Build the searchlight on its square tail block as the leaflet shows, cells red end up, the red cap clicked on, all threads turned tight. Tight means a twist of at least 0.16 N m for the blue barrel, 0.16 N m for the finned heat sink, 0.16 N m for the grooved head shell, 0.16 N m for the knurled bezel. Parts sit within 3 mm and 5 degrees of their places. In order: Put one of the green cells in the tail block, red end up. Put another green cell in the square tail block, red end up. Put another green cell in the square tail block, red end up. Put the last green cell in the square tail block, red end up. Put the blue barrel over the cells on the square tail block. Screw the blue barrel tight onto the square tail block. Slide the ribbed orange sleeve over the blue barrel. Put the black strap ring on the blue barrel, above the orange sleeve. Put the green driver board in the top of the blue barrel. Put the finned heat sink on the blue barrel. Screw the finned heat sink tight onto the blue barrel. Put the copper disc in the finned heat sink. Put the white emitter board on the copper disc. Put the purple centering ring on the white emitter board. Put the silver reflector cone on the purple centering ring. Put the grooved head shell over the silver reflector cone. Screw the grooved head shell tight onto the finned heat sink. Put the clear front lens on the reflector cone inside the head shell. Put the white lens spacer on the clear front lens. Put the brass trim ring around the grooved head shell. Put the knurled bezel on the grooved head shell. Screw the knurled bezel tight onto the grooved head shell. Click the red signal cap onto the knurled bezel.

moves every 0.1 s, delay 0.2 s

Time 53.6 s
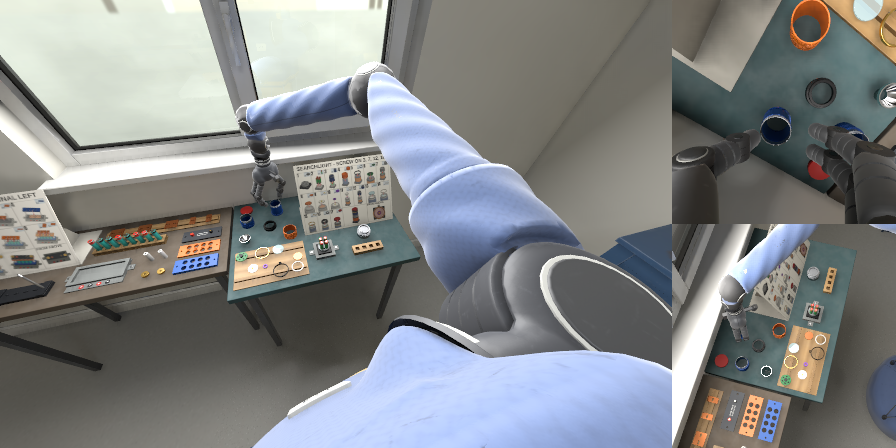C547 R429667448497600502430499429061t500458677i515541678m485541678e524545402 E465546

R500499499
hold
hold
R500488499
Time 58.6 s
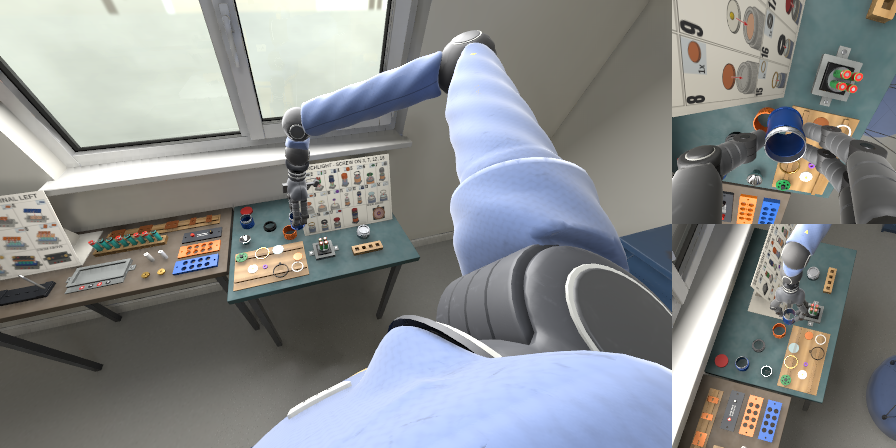C547 R465656406486599492547500412043t500467677i515533678m485532678e574530400 E465546

R548501474496466503500e542509488
R537503481496474503500e535520491
R522507489497485502500
R508507496
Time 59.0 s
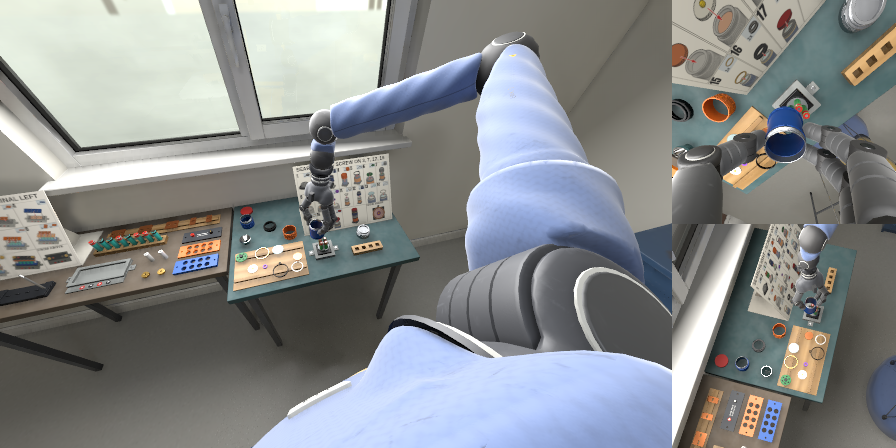C547 R485656394488598482584501446043t500467677i515533678m485532678e593530395 E465546

R500505498
R499502499500500499500
hold
hold
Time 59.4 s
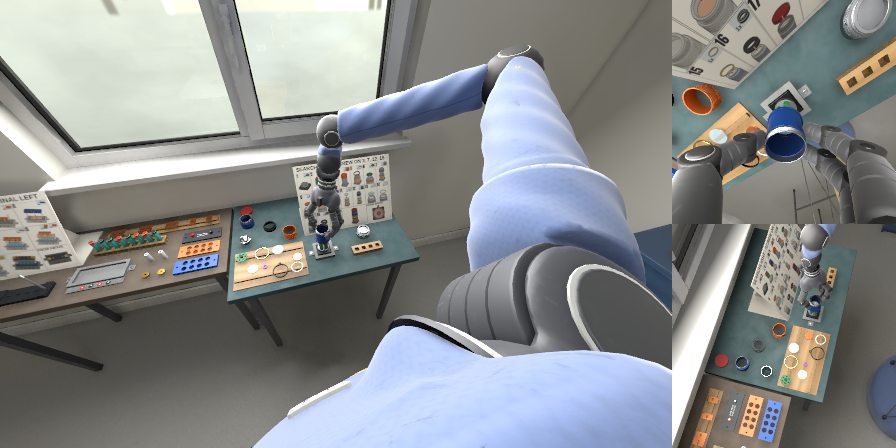C547 R489660392488597479589501454043t500467677i515533678m485532678e598535394 E465546

hold
hold
R499504498500500499500
R499510498
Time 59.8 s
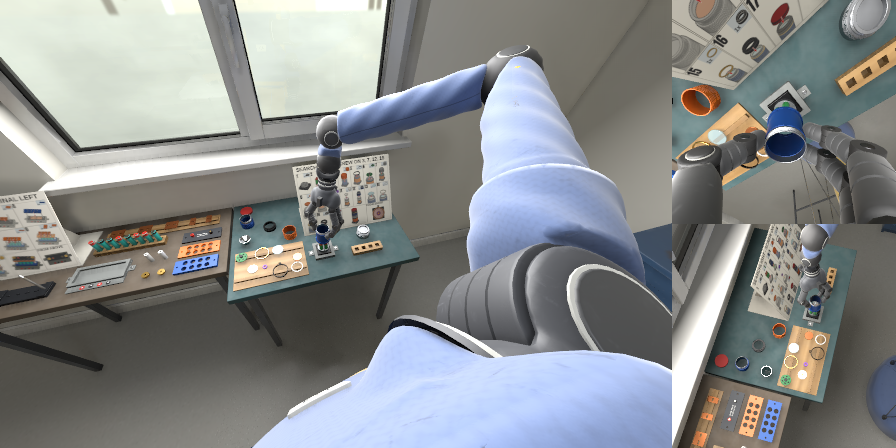C547 R489660392489597479589500454043t500467677i515533678m485532678e597535394 E465546

R499516498
R500520498
R500521499501500500500
R500519499
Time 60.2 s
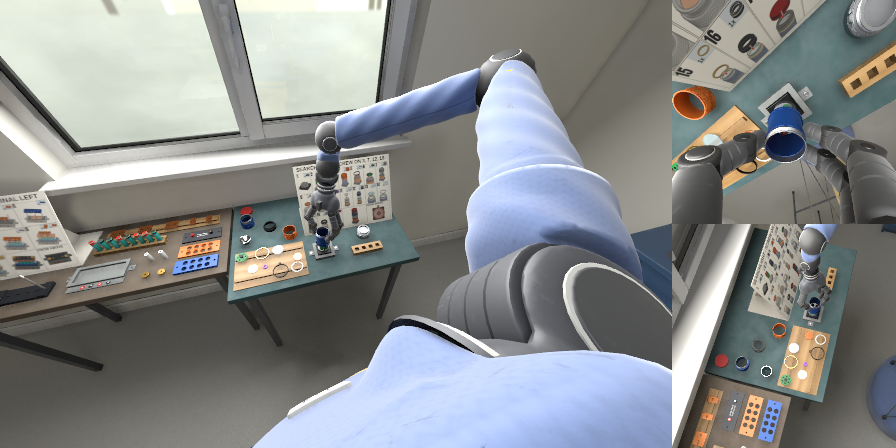C547 R489665392490597479589499454043t500467677i515533678m485532678e596537395 E465546

R500514499
R500509499
hold
R500500498
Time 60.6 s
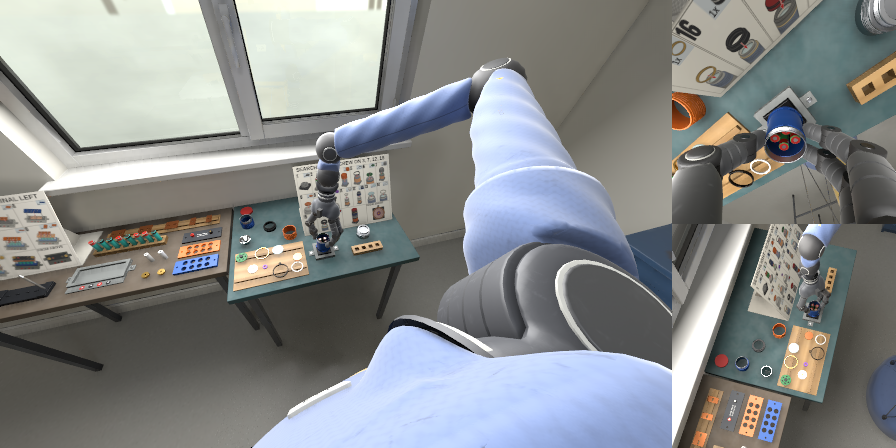C547 R489673392490597479589499454043t500467677i515533678m485532678e594541396 E465546

hold
hold
R500499499t500510497i500492498m500492498
R500498499500497500500t500503499i500497499m500497499e495496501
R499498499502487499500t500499500i500501500m500501500
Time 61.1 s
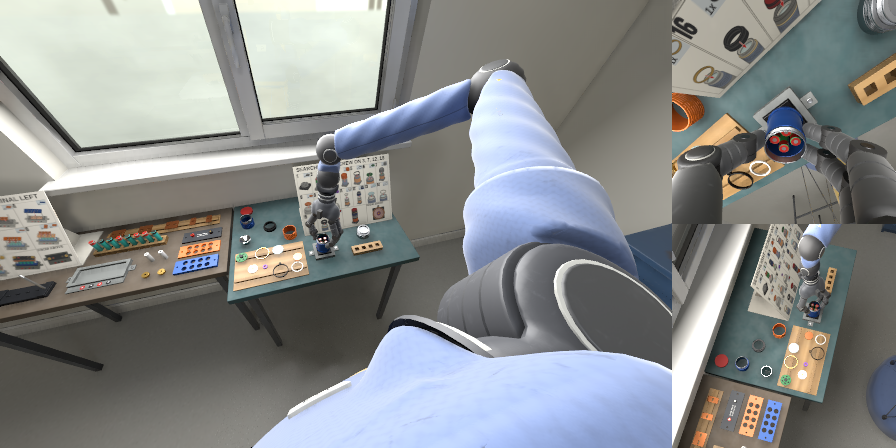C547 R489674392490597479589500454043t500467677i515533678m485532678e594542396 E465546

R498498498504475499500t500498500i500502500m500502500
R498499497506462499500t500497500i500503500m500503500
R498498497506452499500i500502500m500503500e473499508
R498497497506448500500i500501500
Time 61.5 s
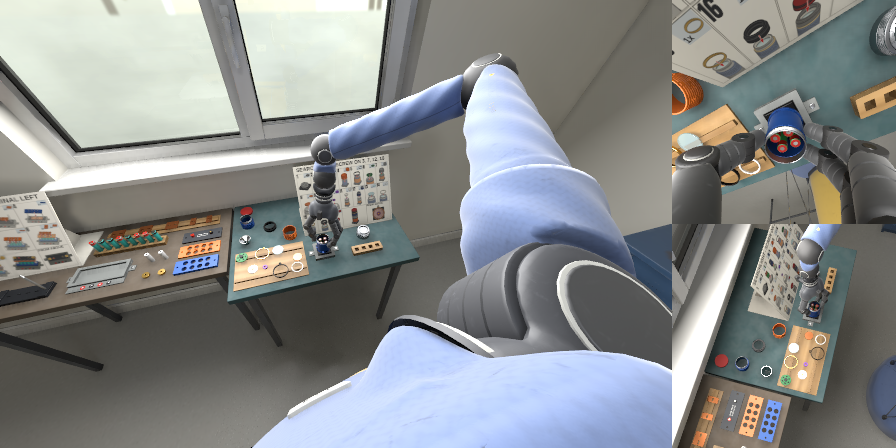C547 R489674392495598481597500477048t500464677i515535678m485534678e589539398 E465546

R499498497506448501500t500499500
R500498497505448502500
R501499497505448503500e490490501
R501498497504449504500
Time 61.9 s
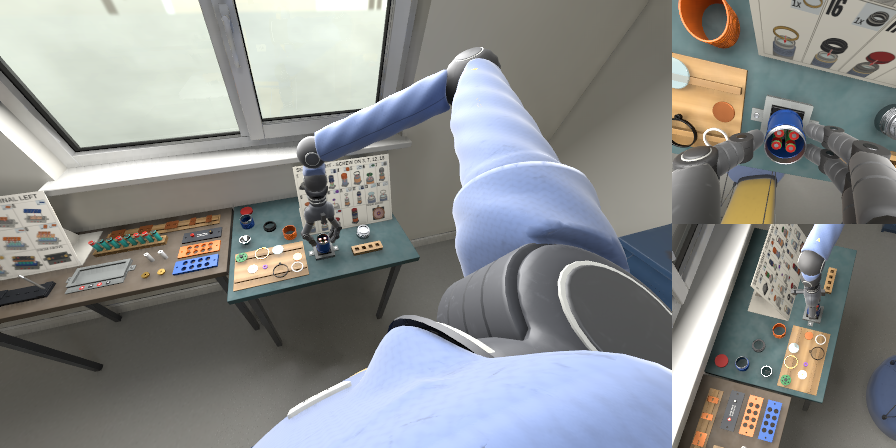C547 R489673391505599490587500550052t500462677i515536678m485536678e579537400 E465546

R501498497503451504500m500499500
R501499497502459504500t500503499i500498499m500497499e516510497
R501499499502470505500t500503500i500498500m500497500e522516496
R501500499501483504500t500505500i500496500m500495500
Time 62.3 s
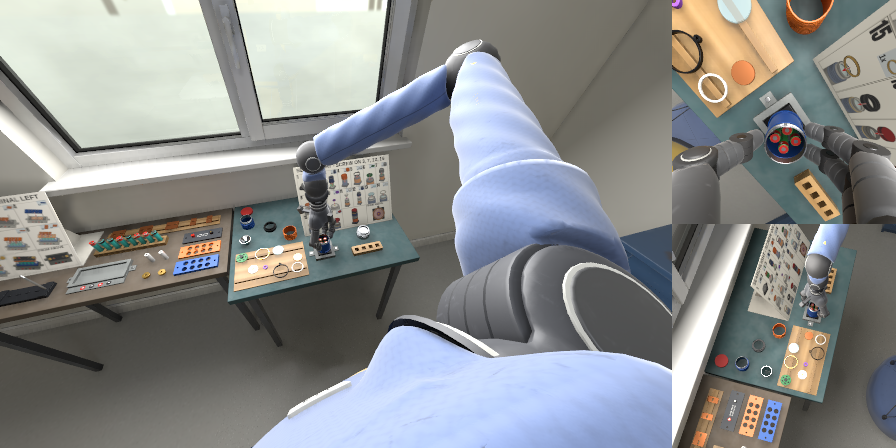C547 R489674391504600499533500595052t500462677i515536678m485536678e578534400 E465546

Ri500496500m500501500
R499500499500500500500t500499500i500496500
R499499499t500503499i500498499m500496499
Rt500509498i500494499m500492499
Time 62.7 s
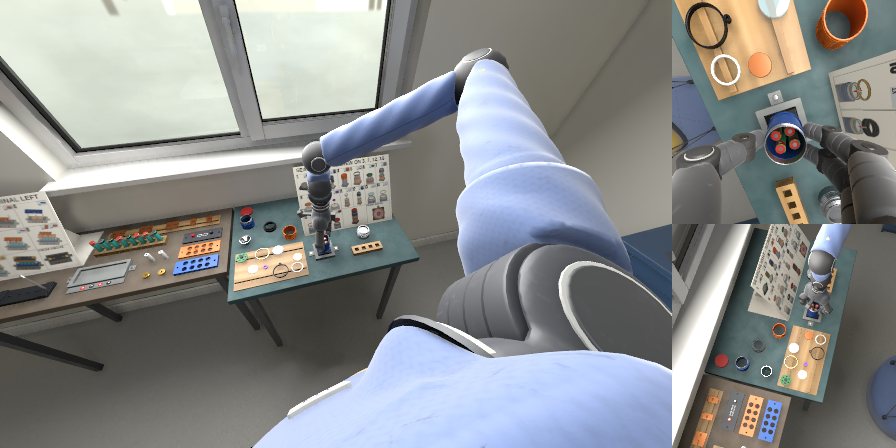C547 R489674391500600500512500599046t500466677i515533678m485534678e583537399 E465546

Rt500514497i500491498m500489498
R500498499500502500500
R500499499500512500500t500513497i500491498m500490498
R500499499500525500500
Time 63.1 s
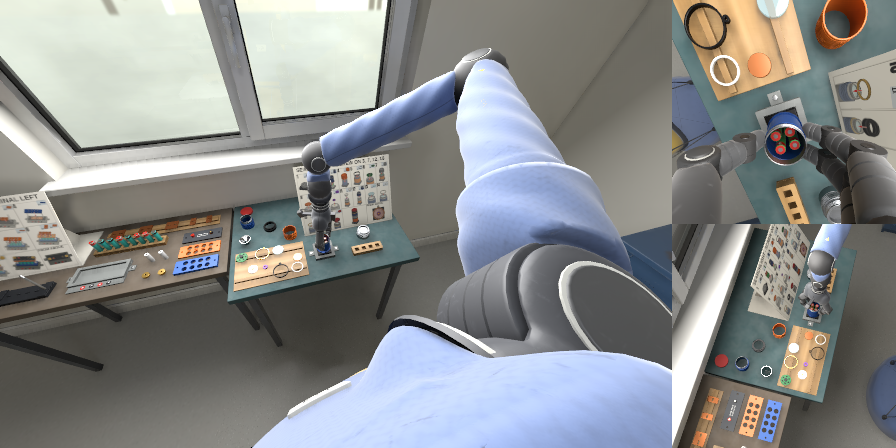C547 R489674391500600500512500599043t500467676i515532678m485533678e583537399 E465546

R500499499500538500500
R499499499500545500500e502507500
R499499499500548500500
R499499499500549500500
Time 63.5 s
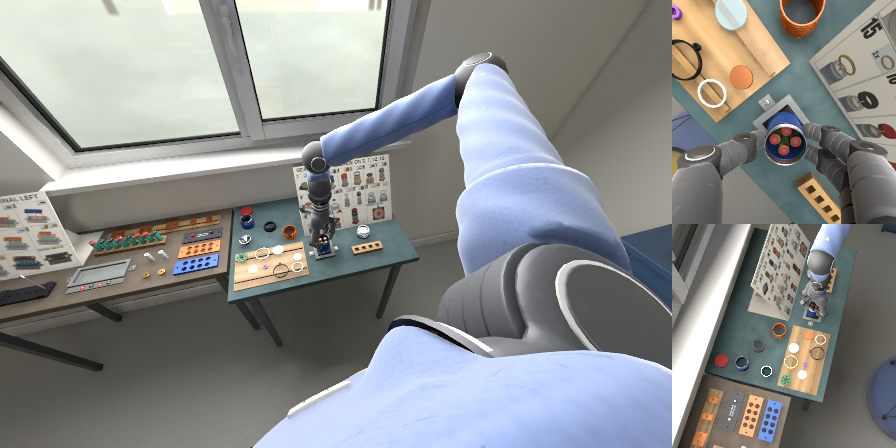C547 R489674391500600500551500586043t500467676i515532678m485532678e584539399 E465546

R500499499500550500500e504507499
R500499499500549500500
R500499499500549500500
R500499499500549500500e501505500
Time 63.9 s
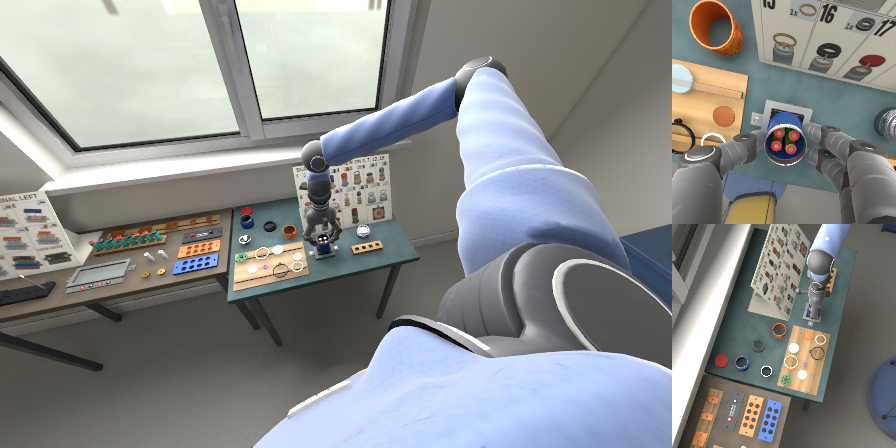C547 R489673391500600500595500532043t500467676i515532678m485532678e585541399 E465546

R500499499500550500500
R499499499500550500500
R500499499500549500500
R500499499500549500500e504507499
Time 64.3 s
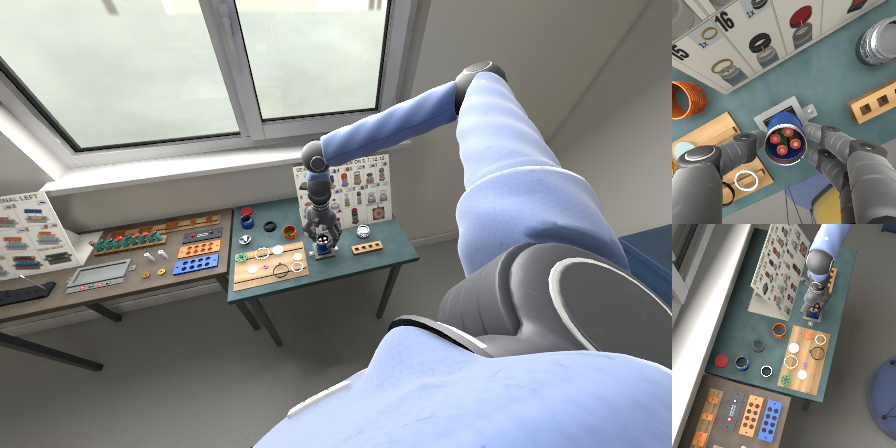C547 R489674392500600500592500461043t500467676i515532678m485532678e586543399 E465546

R500499499500549500500
R500499499500549500500
R501499499500549500500e502506499
R501499499500549499500
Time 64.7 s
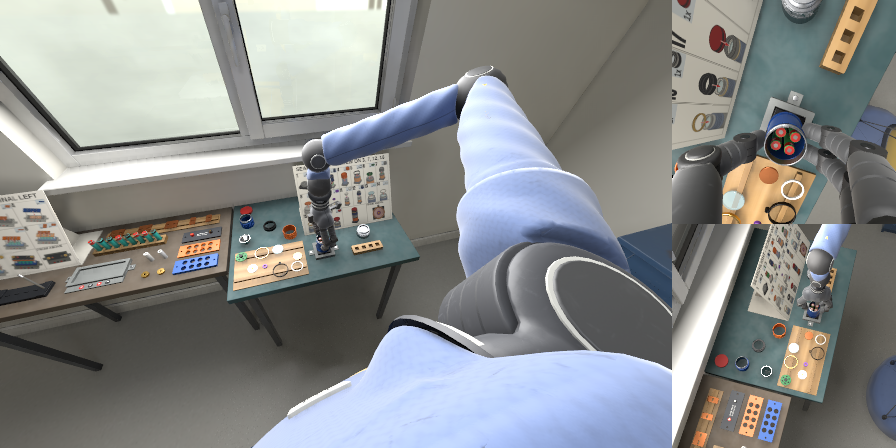C547 R489673392500600500545500411043t500467676i515532678m485532678e587545399 E465546

R500499499500549499500
R500499498500550500500e504507499
R500499498501550500500
R500499498500549500500
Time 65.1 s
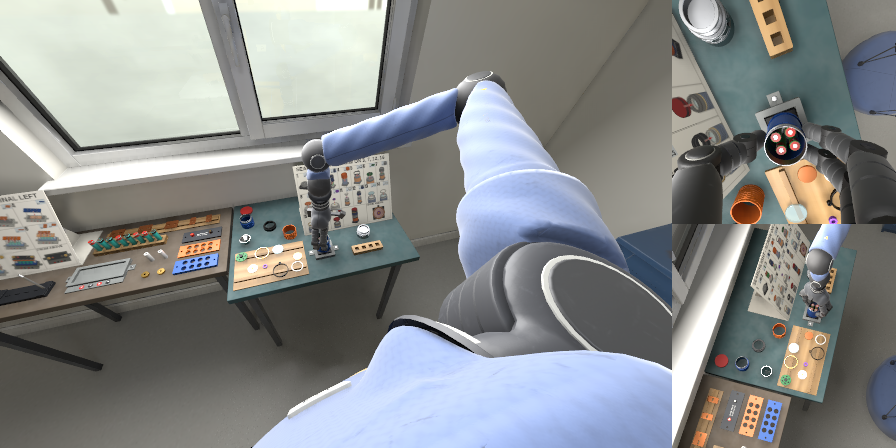C547 R489673392500600500475500403043t500467676i515532678m485533678e588548399 E465546

R500499498500549500500
R500499498500549500500e502503499
R500499498500549500500
R500499498500549500500e503503499
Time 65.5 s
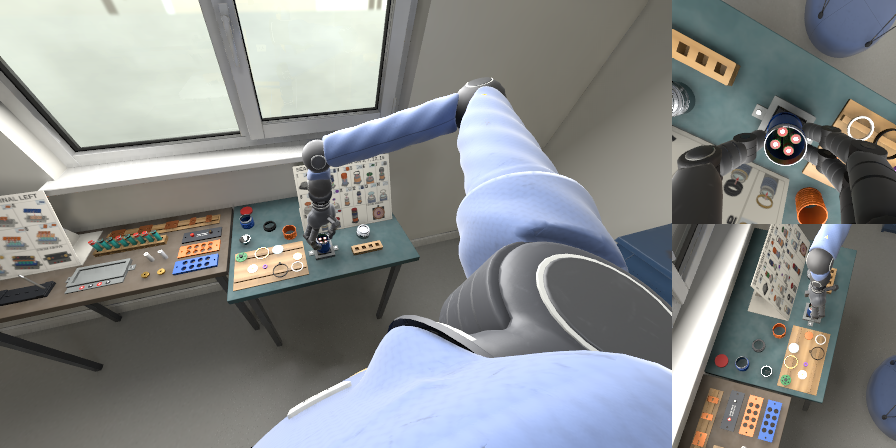C547 R489674392500600500417500444043t500467676i515532678m485532678e589551398 E465546

R500499498500549500500
R499499498500549500500
R499499498500549500500e503506500
R500499498500549500500
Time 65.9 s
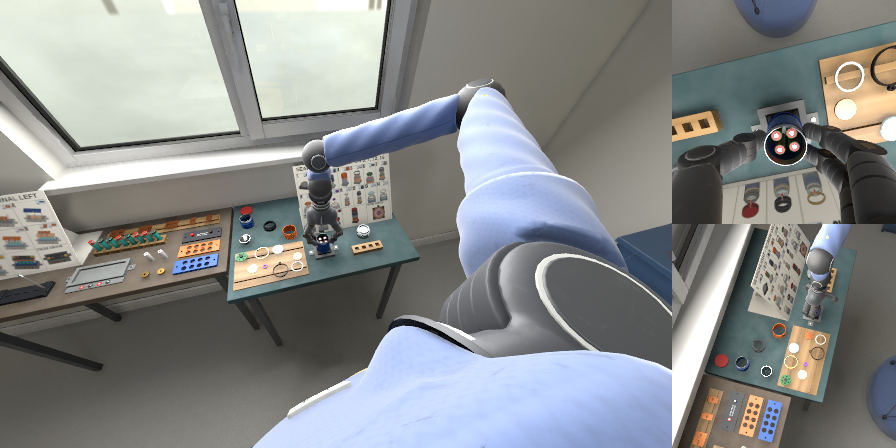C547 R490673391500600500401500511043t500467676i515532678m485532678e589551398 E465546

R499499498500550500500e502504500
R499499498500548500500
R499499499500541500500
R500499499500531500500t500509498i500493499m500492499e502502500
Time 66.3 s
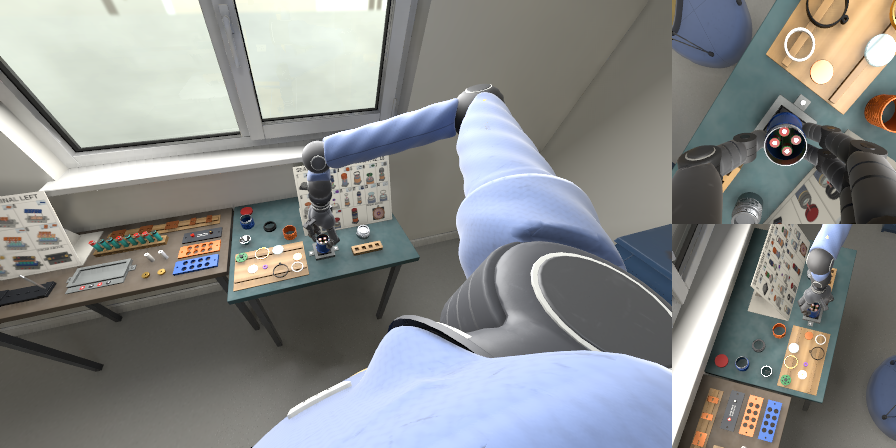C547 R489674391500600500432500574043t500467676i515532678m485532678e590554398 E465546

R500498499500517500500t500503499i500498499m500497499
R500498499500503500500t500499500i500501500m500501500
R500498499500488500500t500498500i500502500m500502500
R500498499500475500500t500497500i500503500m500503500
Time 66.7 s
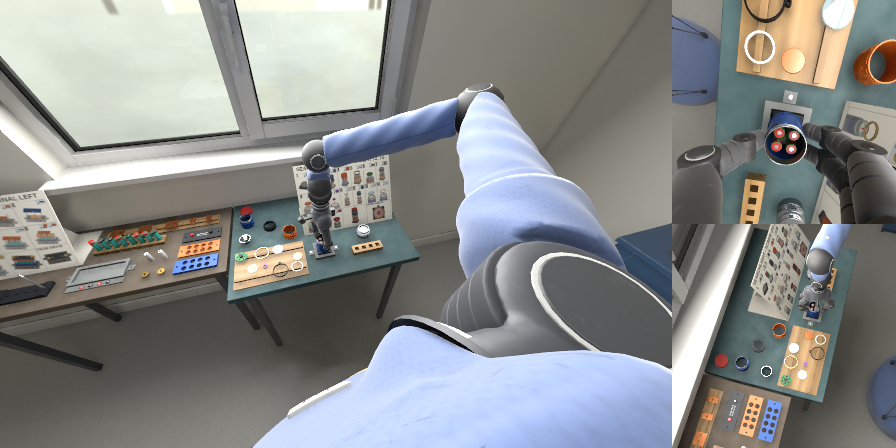C547 R489673391500600500464500593045t500466677i515533678m485533678e590554398 E465546

R500498499500463500500
R500499499501455500500e501497500
R500499499501452500500t500499500
R500498499500452500500
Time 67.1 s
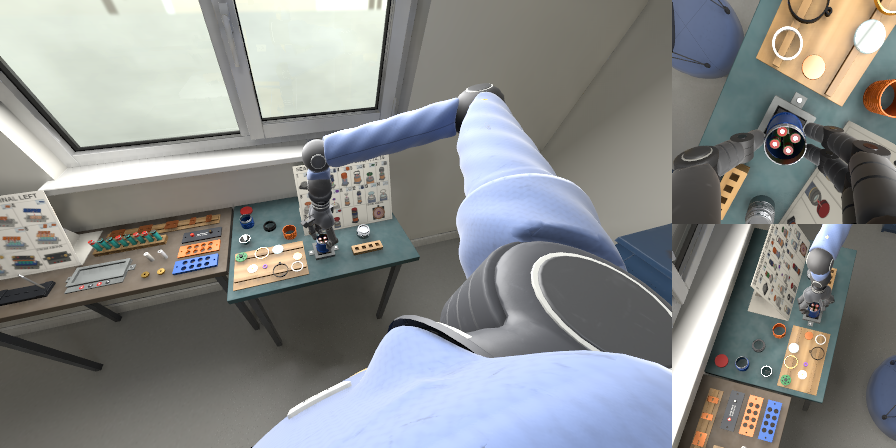C547 R489673391500600500430500571050t500463677i515536678m485536678e590554398 E465546

R500498500500452500500e501495500
R500498500500451500500
R499498500500451500500
R500500499500452500500e500498499
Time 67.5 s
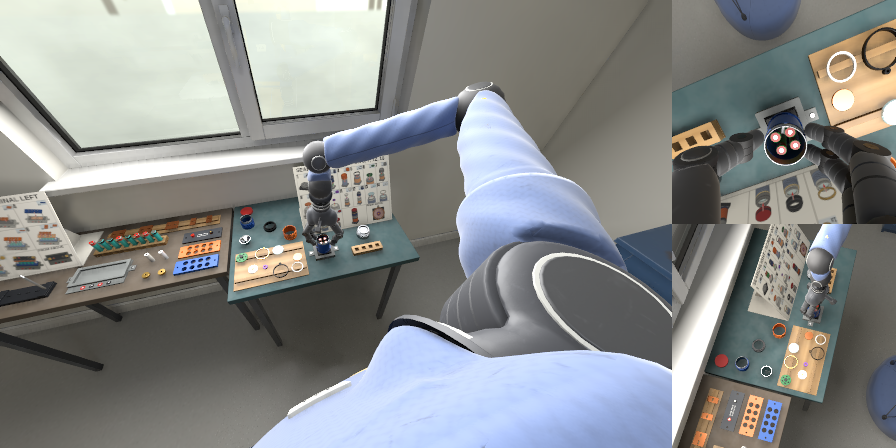C547 R490675391500600500400500508051t500462677i515536678m485536678e590554398 E465546

R500498499501452500500
R500498499501451500500
R499497500500452500500e498496500
R499499499500452499500
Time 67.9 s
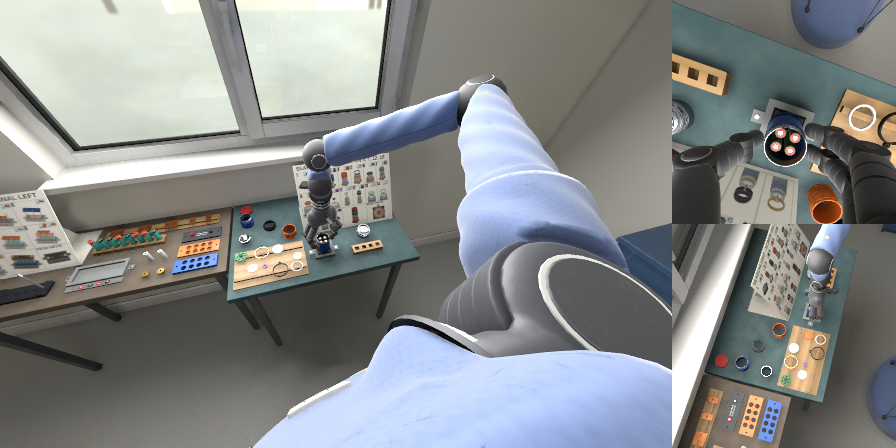C547 R490673391500600500419500442051t500462677i515536678m485536678e589550398 E465546

R498498499500452500500e497495501
R499498499500450500500
R499499499500450500500
R500501498501450500500e498497500
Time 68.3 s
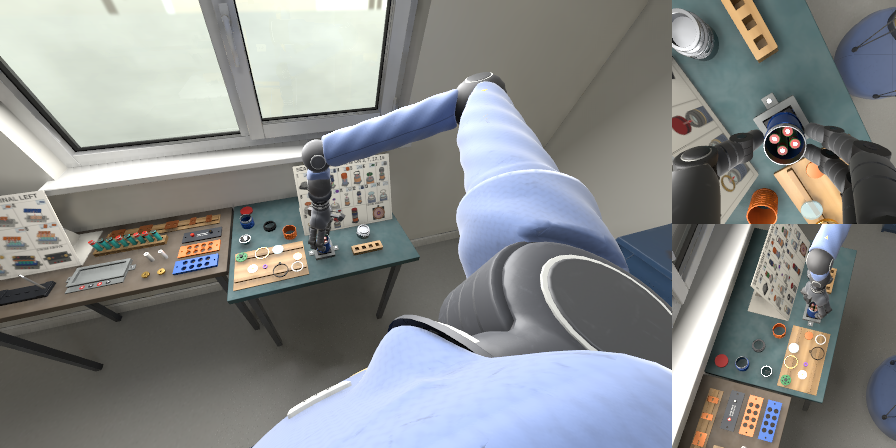C547 R489674392500600500476500403051t500462677i515536678m485536678e588550398 E465546

R499498499501449500500
R499497499500449500500
R499498498500450500500e499495500
R499498498500449500500
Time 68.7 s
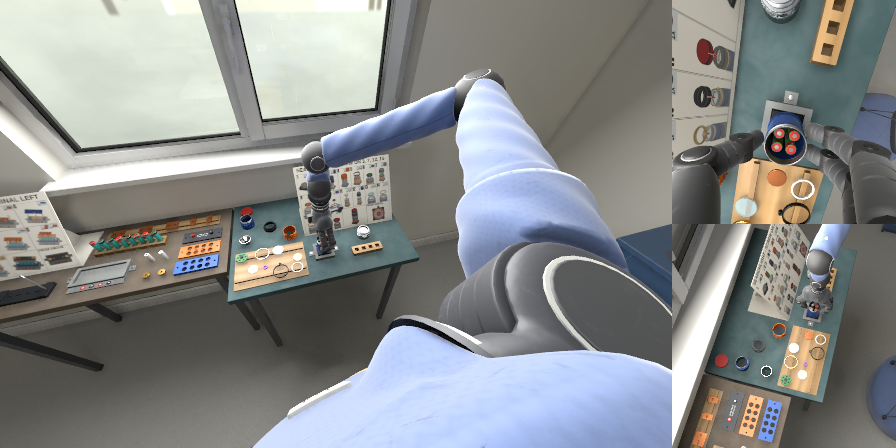C547 R489675392500600500547500412051t500462677i515536678m485536678e587547399 E465546

R499498498500449500500
R500498498500450500500e501497499
R500499498500450500500
R500499498500453500500t500502500m500499500e499495500
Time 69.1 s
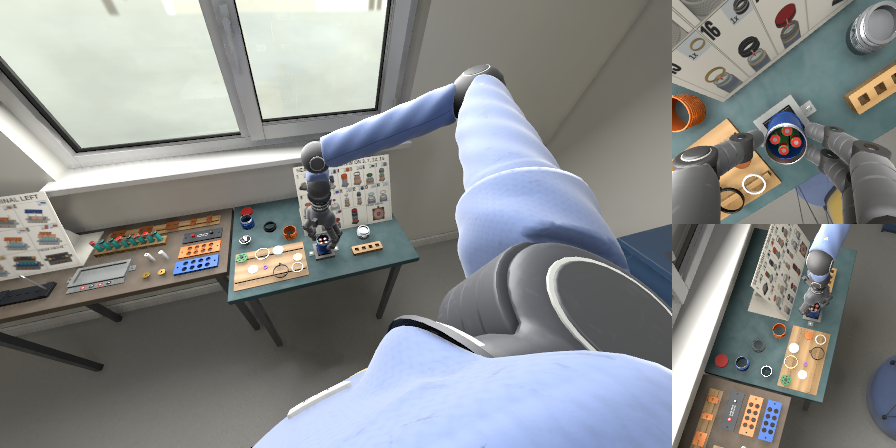C547 R489674391500600500594500467051t500462677i515536678m485536678e586545399 E465546

R500497499500462500500t500505499i500497500m500497499
R500499499500474500500t500505500i500496500m500495500
R500501498500488500500t500501500i500496500
Rt500499500i500500501m500501500
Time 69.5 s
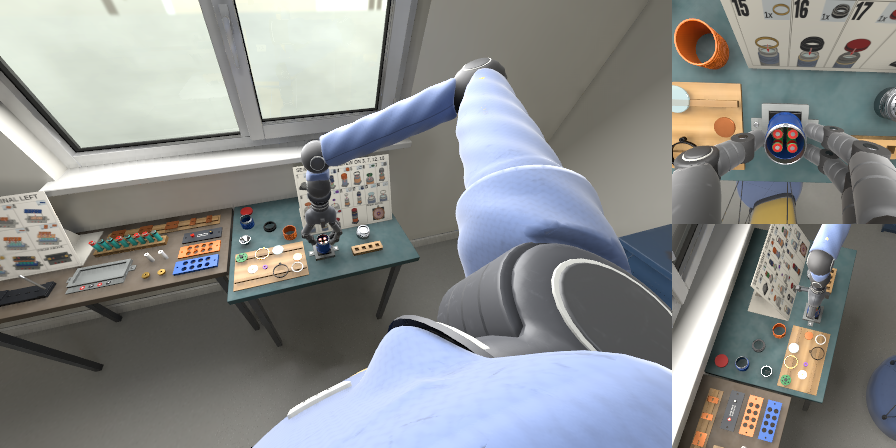C547 R489674391500600500596500527048t500465676i515535678m485535678e585542399 E465546

Rt500504499i500498500m500498499
Rt500510498i500494499m500494499
Rt500514497i500490498m500490498
Rt500512497
R500499499500505500500t500513497i500490498m500489498
R500499499500516500500
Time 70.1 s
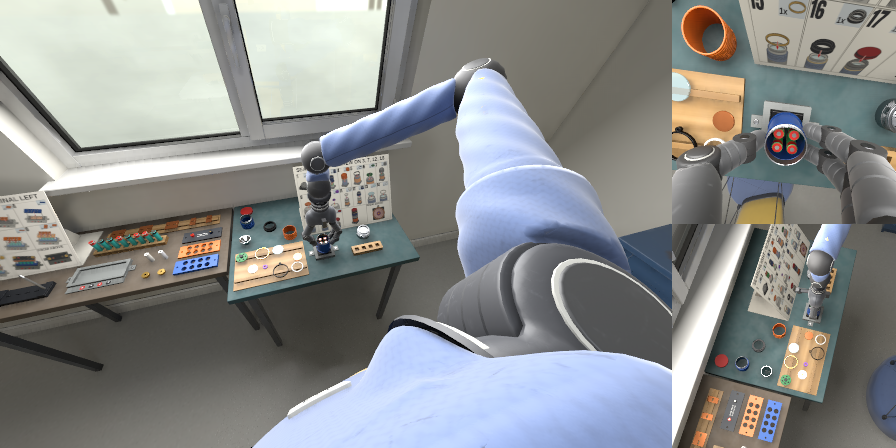C547 R489674391500600500594500533044t500467676i515533678m485533678e585542399 E465546

R500499499500529500500
R500499499500541500500e504506499
R500499499501548500500
R500499499501550500500e503504500
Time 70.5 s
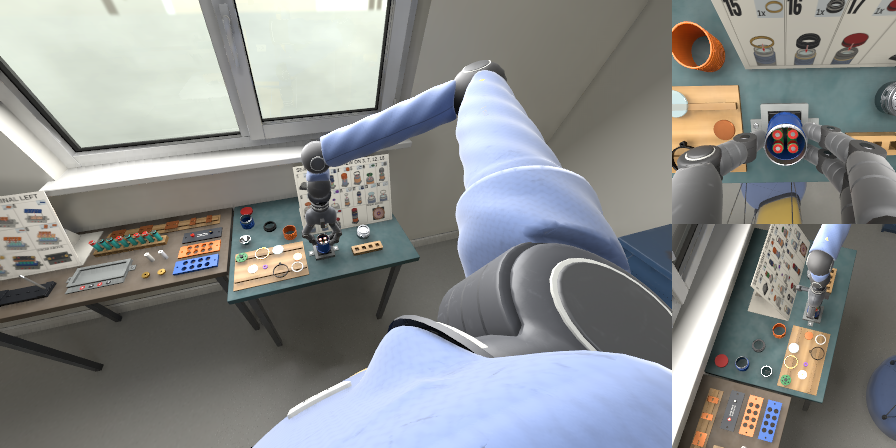C547 R489674391500600500599500511043t500467676i515532678m485533678e585543399 E465546

R500499499500551500500
R500499499500551500500
R501499499500551500500e504507499
R501499499500551500500
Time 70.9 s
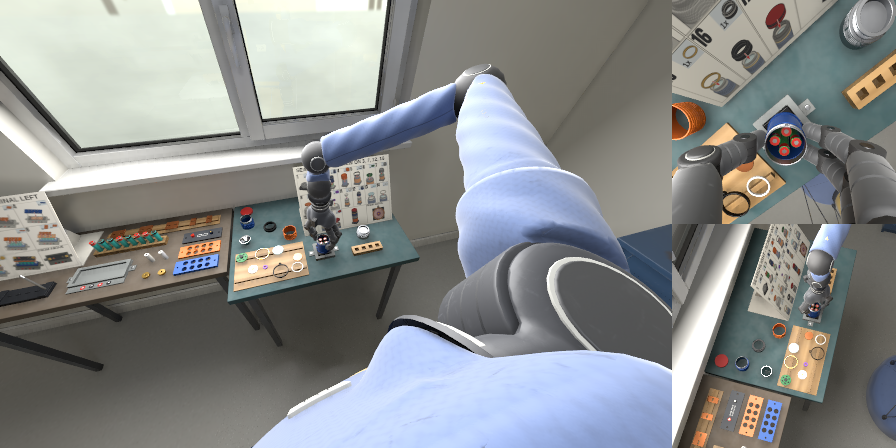C547 R489675391500600500583500444043t500467676i515532678m485533678e586545399 E465546

R500499499500551500500
R500499499500551500500e503508499
R500499498500551500500
R500499498500550500500e503507499
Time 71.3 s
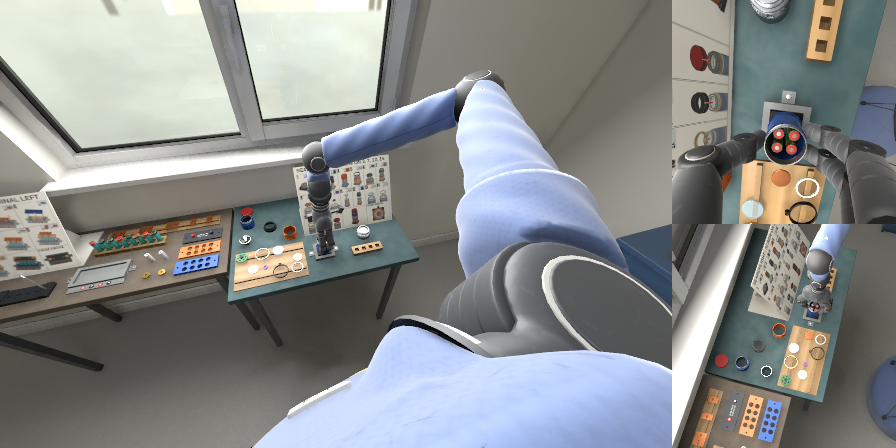C547 R489675392500600500523500403043t500467677i515532678m485533678e587548399 E465546

R500499498500549500500
R500499498500548500500e503505499
R500499498500548500500
R500499498500548500500
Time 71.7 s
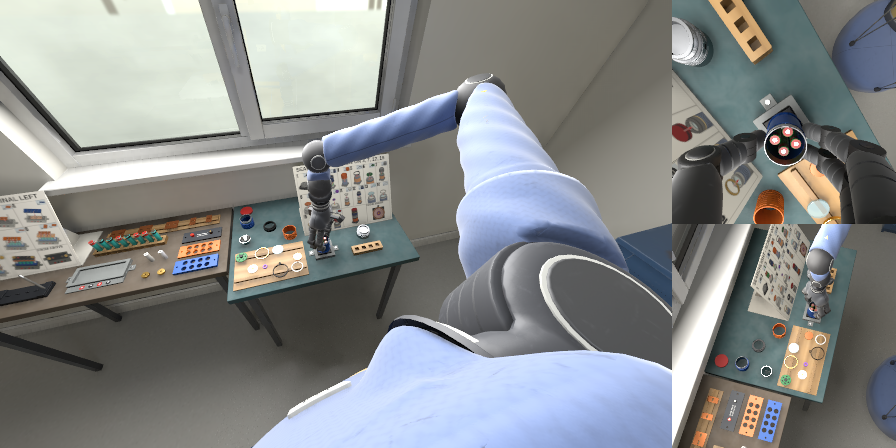C547 R489674392500600500452500412043t500467677i515532678m485533678e588549398 E465546

R500499498500549500500
R500499498500549500500e502503499
R499499498500548500500
R499499498500548500500
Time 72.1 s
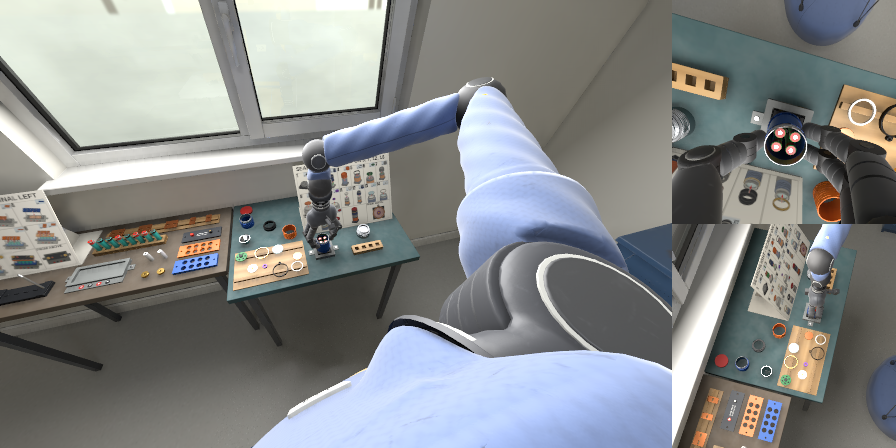C547 R489673391500600500407500464043t500467677i515532678m485533678e589551398 E465546

R499499498500549500500e504505500
R500499498500549500500
R499499498500548500500
R499499498500548500500e504505499
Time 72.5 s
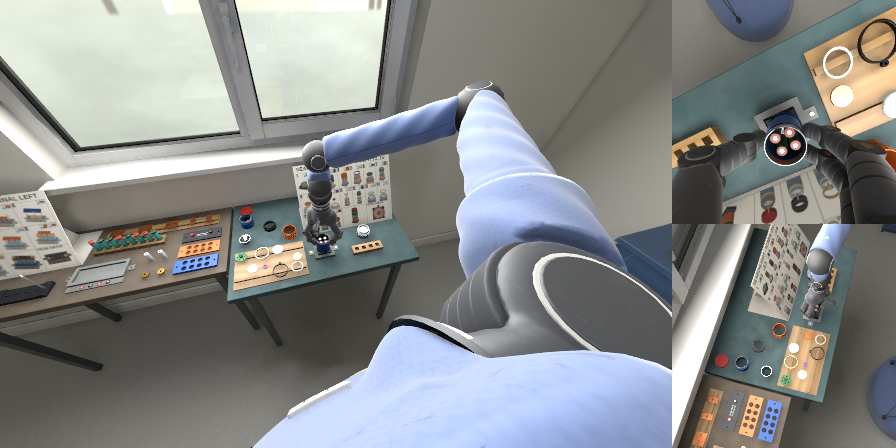C547 R489674391500600500406500533043t500467677i515532678m485533678e589553398 E465546

R499499498500543500500
R499499499500535500500t500512497m500491498
R500499499500521500500t500506499i500496499m500495499
R500498499t500499500i500501500m500501500
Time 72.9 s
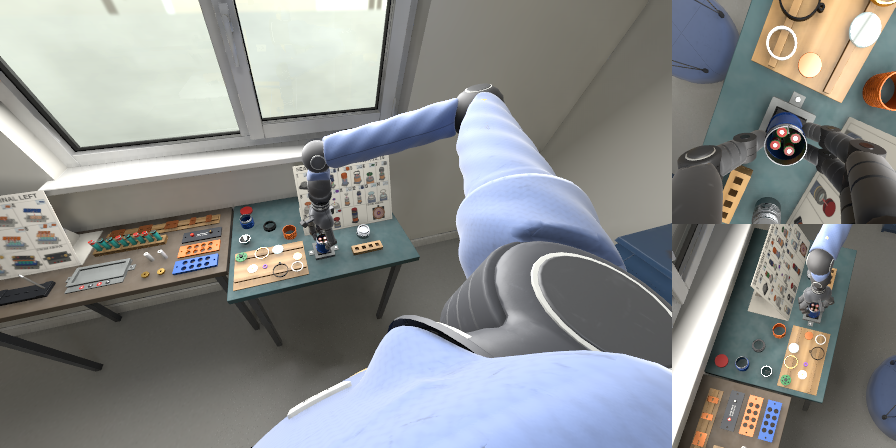C547 R489674391500600500447500585043t500467677i515532678m485533678e589554398 E465546

R500498499500493500500t500498500i500502500m500502500
R500498499500480500500t500497500i500503500m500503500e500496501
R500498499500467500500i500503500m500503500
R500498499501457500500t500498500i500502500m500501500
